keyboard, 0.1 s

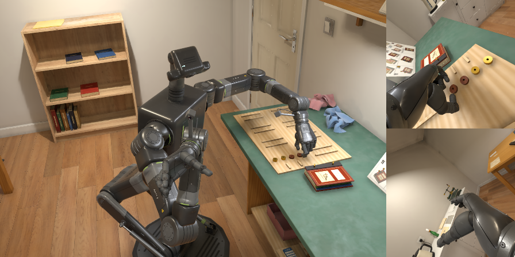R -49 565 695, 38 -4 -92, -92 0 -39, 96, tips 15 -12 123, 21 106 124, 4 106 125, -13 107 122, -28 104 102. L 424 936 1294, 0 100 0, -14 0 99, 21, tips 17 -22 106, 17 -72 108, 7 -43 75, -10 -40 66, -22 -39 60. Base. Camera 955, -3 51 86, 100 6 0

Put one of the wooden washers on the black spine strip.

L> f3
